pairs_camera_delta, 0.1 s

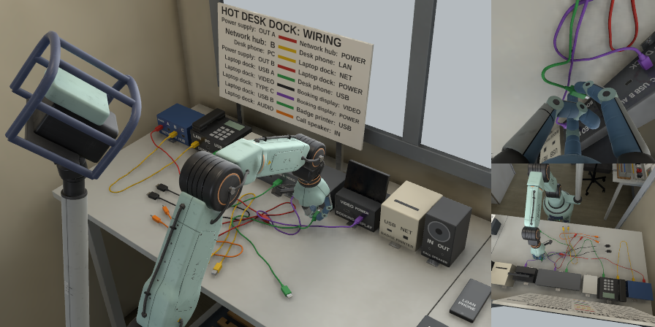R 187 144 1727, 16 69 71, 50 -68 54, 18, tips 0 28 102, 10 5 147, -10 5 147. Base. Camera 1179, -7 -81 -58

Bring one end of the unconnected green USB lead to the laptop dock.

position x=+1 y=+1 z=-5 rotation rx=+0.8 ry=+4.6 rz=+3.0 grip=-15 index index_x=-16 index_y=-1 index_z=-8 middle middle_x=+16 middle_y=-1 middle_z=-8 | base forward=+0 left=+0 turn_left=+0.0
